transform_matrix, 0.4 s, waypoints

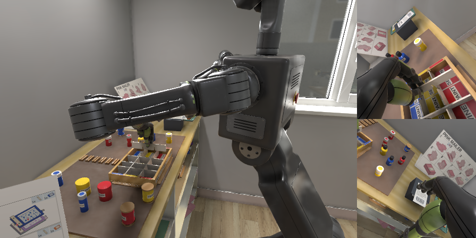R 402 -302 1050, -1 0 -100, 92 40 -1, 96, tips 15 -12 123, 21 106 124, 4 106 125, -13 107 122, -28 104 102. L 452 89 889, 2 -6 -100, -42 91 -6, 0, tips 14 -41 124, 24 -53 125, 5 -54 125, -10 -42 56, -22 -41 51. Base. Camera -159 684 1301, 56 -76 -33, -80 -60 0
right matrix: -0.402 0.915 -0.010 0.402 0.916 0.402 -0.005 -0.302 0.000 -0.011 -1.000 1.050; gripper: 0.096; thumb: 0.015 -0.012 0.123; index: 0.021 0.106 0.124; middle: 0.004 0.106 0.125; ring: -0.013 0.107 0.122; little: -0.028 0.104 0.102
left matrix: -0.908 -0.418 0.020 0.452 -0.418 0.906 -0.061 0.089 0.008 -0.064 -0.998 0.889; gripper: 0.000; thumb: 0.014 -0.041 0.124; index: 0.024 -0.053 0.125; middle: 0.005 -0.054 0.125; ring: -0.010 -0.042 0.056; little: -0.022 -0.041 0.051
base: 0.000 0.000 0.000

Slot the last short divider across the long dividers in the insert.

right matrix: -0.398 0.917 -0.013 0.402 0.917 0.398 -0.005 -0.302 0.001 -0.014 -1.000 1.050
left matrix: -0.909 -0.416 0.018 0.451 -0.416 0.907 -0.059 0.089 0.008 -0.061 -0.998 0.883; thumb: 0.018 -0.061 0.116; index: 0.022 -0.043 0.121; middle: 0.006 -0.045 0.121; ring: -0.010 -0.041 0.057; little: -0.021 -0.041 0.052
